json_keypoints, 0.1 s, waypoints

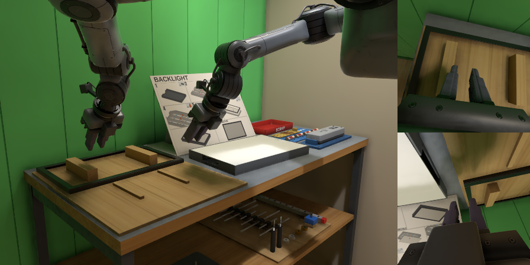R 595 -43 98, 62 2 -79, 1 100 3, 24. L 719 212 99, 61 -3 -79, -1 -100 3, 24. Base. Camera -152 640 342, 71 -67 -22, -69 -73 0
{"right": {"points": [521.0, -45.9, 192.2, 594.8, -65.4, 97.1, 595.2, -21.4, 98.5]}, "left": {"points": [645.5, 215.7, 193.3, 719.0, 189.7, 99.5, 719.4, 234.1, 98.0]}, "base": [0.0, 0.0, 0.000]}

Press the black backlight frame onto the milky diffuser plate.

{"right": {"points": [619.3, -27.5, 182.0, 693.7, -48.6, 87.7, 693.4, -4.6, 87.9]}, "left": {"points": [685.2, 297.5, 183.1, 759.5, 275.6, 88.8, 759.1, 320.1, 88.7]}, "base": [0.0, -0.4, 0.000]}
